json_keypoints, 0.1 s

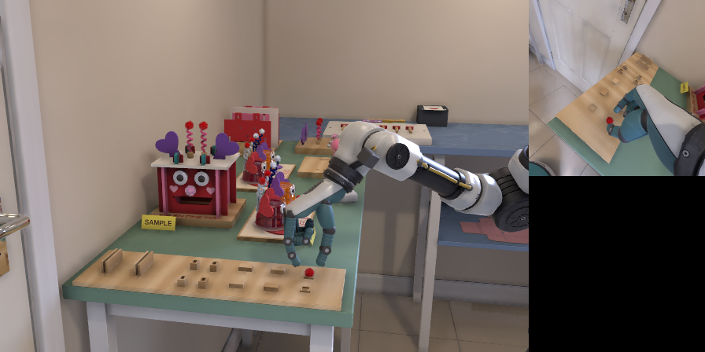R 455 -289 40, 2 26 -97, 100 -9 0, 14, tips 15 27 125, 15 68 125, 7 43 74, -10 41 66, -21 39 60. Base. Camera 667 588 434, -15 -95 -27, -99 15 0
{"arm": {"points": [452.8, -319.7, 156.4, 438.2, -287.2, 40.5, 471.9, -290.2, 40.4], "thumb": [15.1, 26.6, 124.7], "index": [15.4, 67.6, 125.5], "middle": [6.7, 43.2, 73.9], "ring": [-9.9, 40.6, 65.7], "little": [-21.0, 38.8, 59.6]}, "base": [0.0, 0.0, 0.000]}

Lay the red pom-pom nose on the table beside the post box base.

{"arm": {"points": [452.4, -317.4, 141.0, 438.1, -285.1, 25.1, 471.6, -288.1, 25.0], "thumb": [14.4, 26.2, 124.7], "index": [15.3, 67.7, 125.5], "ring": [-9.9, 40.7, 65.4], "little": [-20.8, 38.7, 59.7]}, "base": [0.1, -0.1, 0.000]}
